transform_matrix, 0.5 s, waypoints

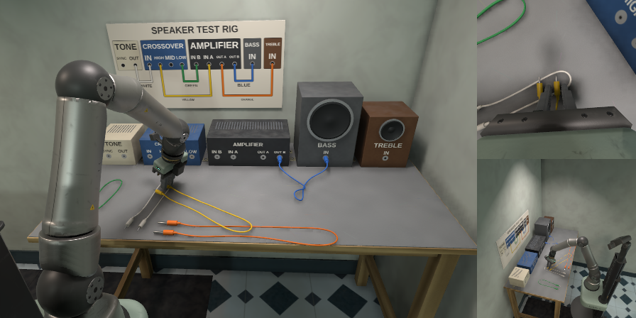R 525 -65 822, 17 29 -94, 85 -52 -1, 20. Base. Camera -379 -356 1431, 87 5 -49, 4 -100 -3
matrix: 0.490 0.855 0.171 0.525 0.803 -0.519 0.293 -0.065 0.339 -0.006 -0.941 0.822; gripper: 0.020
base: 0.000 0.000 0.000

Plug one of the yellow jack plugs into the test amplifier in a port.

matrix: 0.490 0.854 0.172 0.525 0.803 -0.520 0.292 -0.065 0.339 -0.005 -0.941 0.819; gripper: 0.000
